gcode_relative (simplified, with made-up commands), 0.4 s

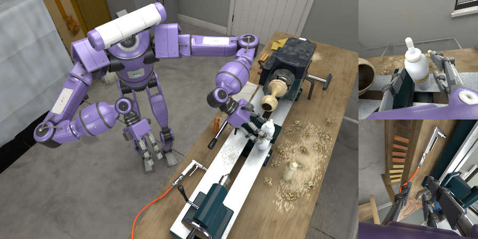R 551 -33 149, 69 19 -70, 51 56 65, 36. L 614 451 213, 55 67 -50, 77 -64 0, 73. Camera 1079 -7 1050, -60 13 -79, 28 96 -6

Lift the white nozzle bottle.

T2 G91 G1 X0.1 Y0.3 Z-0.3 A0.5 B0.2 C0.0 S48.1
